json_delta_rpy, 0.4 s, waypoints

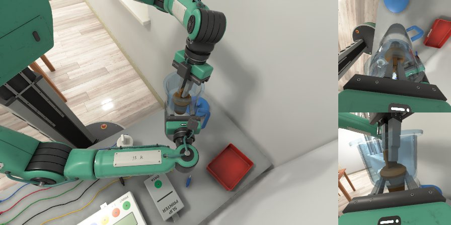R 555 180 1022, -43 90 0, 90 43 0, 53. L 557 179 1081, -11 -24 -97, 92 -40 0, 10. Base. Camera 655 -168 1507, -21 50 -84, 91 41 2

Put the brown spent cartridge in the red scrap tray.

{"right": {"position": {"x": 0.8, "y": -2.3, "z": 0.5}, "rotation": {"roll": -0.1, "pitch": -0.2, "yaw": 0.0}, "grip": 0.64}, "left": {"position": {"x": 0.0, "y": 0.9, "z": 0.4}, "rotation": {"roll": -0.1, "pitch": -0.3, "yaw": 0.1}, "grip": 0.00}, "base": {"forward": 0.1, "left": 0.0, "turn_left": 0.0}}
